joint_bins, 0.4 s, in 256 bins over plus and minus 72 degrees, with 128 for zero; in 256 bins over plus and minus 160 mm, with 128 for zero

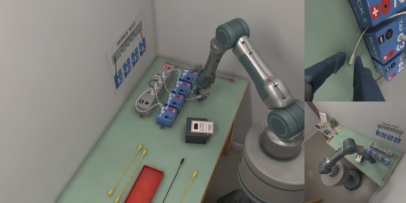R joints 25 58 107 -142 8 -116, 562 -269 39, 30 -23 -93, 74 -56 38, 26. Torso joints 312. Camera -12 893 1447, 41 -52 -75, -83 -56 -7

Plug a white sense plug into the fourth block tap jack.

128 131 125 129 128 126 52 128
